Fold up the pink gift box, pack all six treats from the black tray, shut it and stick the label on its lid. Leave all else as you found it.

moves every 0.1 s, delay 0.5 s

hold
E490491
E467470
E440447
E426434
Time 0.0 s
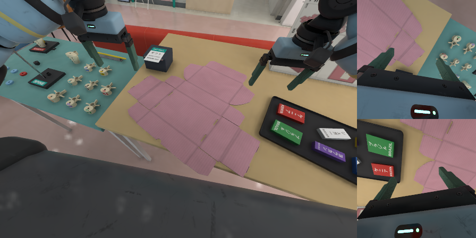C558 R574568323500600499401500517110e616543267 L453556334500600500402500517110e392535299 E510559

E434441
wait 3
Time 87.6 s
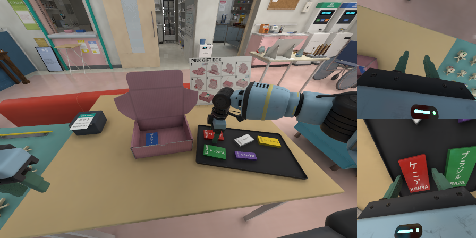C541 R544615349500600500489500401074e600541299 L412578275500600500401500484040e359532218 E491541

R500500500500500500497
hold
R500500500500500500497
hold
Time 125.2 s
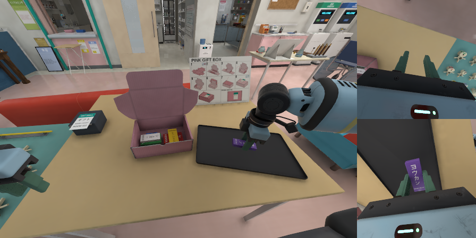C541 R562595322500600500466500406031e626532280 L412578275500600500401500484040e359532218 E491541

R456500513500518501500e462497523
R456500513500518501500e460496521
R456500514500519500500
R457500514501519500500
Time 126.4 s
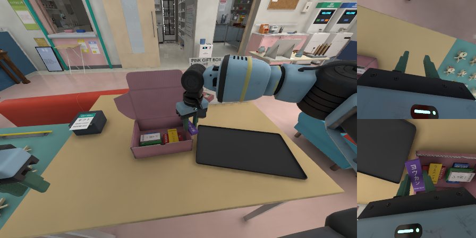C541 R507590339501600499407500463031e576527305 L412578275500600500401500484040e359532218 E491541

R499537501
R501521500501499500514
R500508500
hold
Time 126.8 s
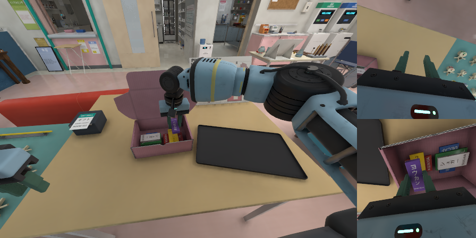C541 R494598344501600500401500483031e560531306 L412578275500600500401500484040e359532218 E491541

hold
R501496500
R501478500e503486499
R501459500e504477498 L501499502500501500510
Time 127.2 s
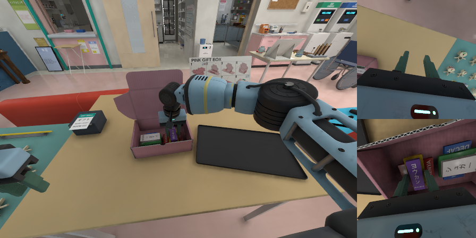C541 R493608344501600500401501483045e559538307 L412578275500600500401500484040e359532218 E491541

R506455502500497501500e508476498 L503497512501507500500
R512462504500493501500e511480498 L506495524501514499500
R515473505500488501500 L508494530501517499500
R515483505501484501505 L508493531502517499500
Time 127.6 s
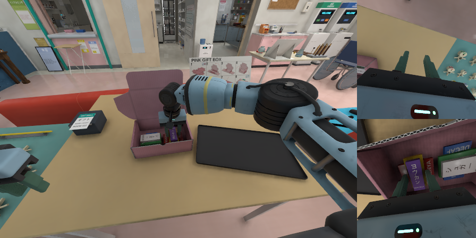C541 R494605344500600500401500483045e560535307 L412578275500600500401500484040e359532218 E491541

R517486506501482501500 L507493531502517499500
R518487506501482501500 L507494530502517499500
R519488507501482501500 L508494530502517499500
R520489507501482501500 L507493530502517499500e512494523
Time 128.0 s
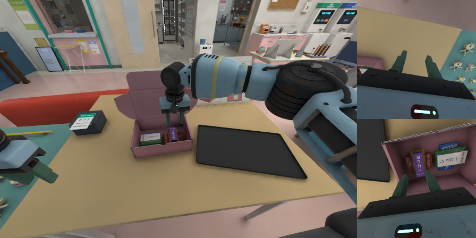C541 R498588346499600501405499470046e564527306 L414576285502600501400502504050e361530226 E491541

R520488507501482501500 L507493530502518499500e512492521
R520488506501482501500 L507493530502517499500
R520488506501482501500 L508494530502517499500
R520489507501482501500 L508494530502517499500
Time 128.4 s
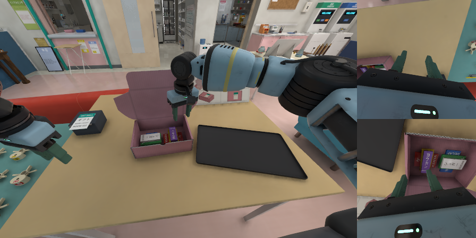C541 R505583348497600502415498448050e572525305 L417573297504600502404503526050e366528236 E491541

R520489507501482502500 L507493531502517500500
R520489507501482502500e514496496 L507493530502517500500
R520488507501482501500 L507494530502517499500
R519488507501482501500 L507493530502517499500
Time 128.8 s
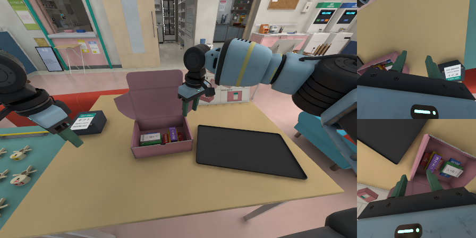C541 R514578351494600502432497427050e579525304 L420571310506600503414504551050e371526246 E491541

R517489508501482501500 L507493530502517499500e520497520
R514491511501482501500 L508494530502517499500e522496520
R510492514501482501500 L506495530503517499500e523497521
R505493516501482501500 L505496530503517499500
